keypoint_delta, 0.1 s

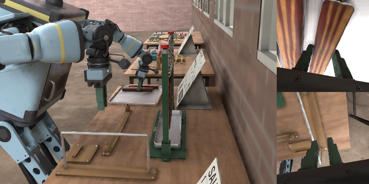R -123 304 887, 0 100 0, -15 0 -99, 20. L -14 550 1917, -26 96 6, -21 1 -98, 41. Base. Camera 576, -1 29 96, 100 4 0

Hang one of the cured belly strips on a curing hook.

R500500500 L500499500502500509498500491 B500500500
